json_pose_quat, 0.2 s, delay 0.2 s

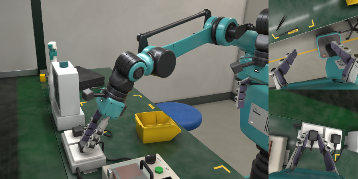R 861 90 66, 47 -8 -88, 3 -99 10, 34. L 418 246 162, 0 0 -100, 0 -100 0, 116. Camera 953 758 478, -31 -89 -35, -95 32 3
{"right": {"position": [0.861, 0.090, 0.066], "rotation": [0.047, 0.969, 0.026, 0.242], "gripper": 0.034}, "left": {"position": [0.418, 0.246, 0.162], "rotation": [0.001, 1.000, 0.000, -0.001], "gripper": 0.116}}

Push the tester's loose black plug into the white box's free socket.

{"right": {"position": [0.860, 0.090, 0.069], "rotation": [0.049, 0.968, 0.015, 0.244], "gripper": 0.062}}
